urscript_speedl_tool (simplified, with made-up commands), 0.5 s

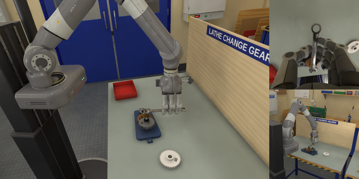R 122 533 697, -3 100 -8, 0 -8 -100, 11, tips 0 -17 175, 30 18 178, 0 18 178, -30 17 178. Base. Camera 619, -4 51 86, 100 9 0

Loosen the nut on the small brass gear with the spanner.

speedl(in_tool([-0.001, -0.005, -0.001, 0.00, 0.01, -0.04]), a=5)
rq_move(255)
set_thumb([0.000, -0.002, 0.002])
set_index([0.000, 0.000, 0.000])
set_middle([0.000, 0.000, 0.000])
set_ring([0.000, 0.000, 0.000])
set_base([0.000, 0.000, 0.002])
